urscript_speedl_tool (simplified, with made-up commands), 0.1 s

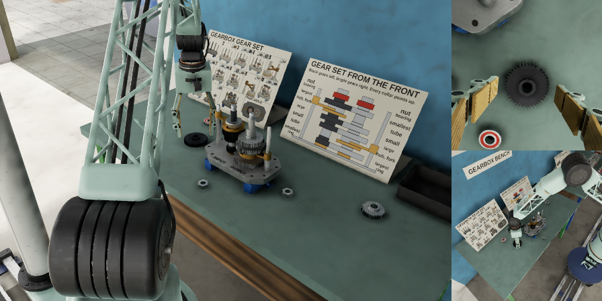R -108 747 1265, 0 100 0, -99 0 -11, 101. Camera 798, 0 55 83, 100 0 0

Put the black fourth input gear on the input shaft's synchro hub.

speedl(in_tool([-0.008, 0.000, 0.062, 0.00, 0.00, 0.00]), a=5)
rq_move(108)
